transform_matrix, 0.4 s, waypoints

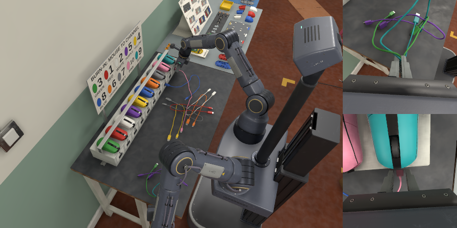R 592 -467 45, 24 1 -97, 1 -100 0, 26. L 325 367 50, 28 -68 -68, -92 -38 0, 3. Base. Camera 154 716 1187, 23 -57 -79, -92 -40 2
right matrix: 0.971 0.014 0.239 0.592 0.013 -1.000 0.005 -0.467 0.239 -0.002 -0.971 0.045; gripper: 0.026
left matrix: 0.263 -0.924 0.278 0.325 -0.630 -0.382 -0.676 0.367 0.731 0.002 -0.683 0.050; gripper: 0.003
base: 0.000 0.000 0.000

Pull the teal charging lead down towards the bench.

right matrix: 0.971 0.022 0.236 0.563 0.020 -1.000 0.011 -0.446 0.236 -0.006 -0.972 0.076
left gripper: 0.000
base: 0.000 0.000 0.001
